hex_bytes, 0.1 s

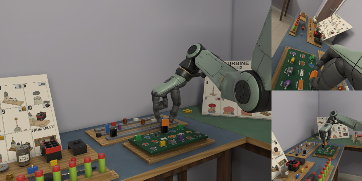R 96 261 861, -5 100 -1, -99 -6 -11, 12, tips 20 34 149, 21 74 150, 9 54 76, -13 51 68. Base. Camera 1104, -1 18 98, 100 4 0

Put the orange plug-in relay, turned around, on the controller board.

8257C28287F08106C3FFF800800800800800800800800800800800800800800800
